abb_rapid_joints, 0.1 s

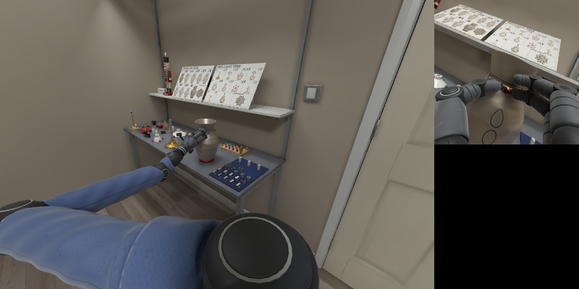R joints 82 -4 102 110 -26 -2 -9, 476 -979 966, -17 -95 27, -89 27 37, 21, tips 0 -23 159, 15 21 160, -15 21 161. Torso joints 432. Base. Head -72 22. Camera 84 -93 1284, 28 -88 -38, -95 -31 0
MoveAbsJ [81.5,-4.3,102.0,110.0,-25.9,-1.7,-9.3], vmax, fine, tool0;
g_MoveTo 21.2;
Set_thumb [0.0,-22.7,158.8];
Set_index [15.2,20.6,160.1];
Set_middle [-15.2,21.4,160.5];
Set_torso [431.6];
Set_base [0.0,0.0,0.0];
Set_head [-72.2,22.3];

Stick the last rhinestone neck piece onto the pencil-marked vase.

MoveAbsJ [81.9,-4.0,102.4,110.1,-26.4,-2.1,-9.5], vmax, fine, tool0;
g_MoveTo 21.6;
Set_thumb [0.0,-22.4,158.7];
Set_index [15.2,20.8,160.3];
Set_middle [-15.2,21.7,160.7];
Set_head [-72.1,22.4];
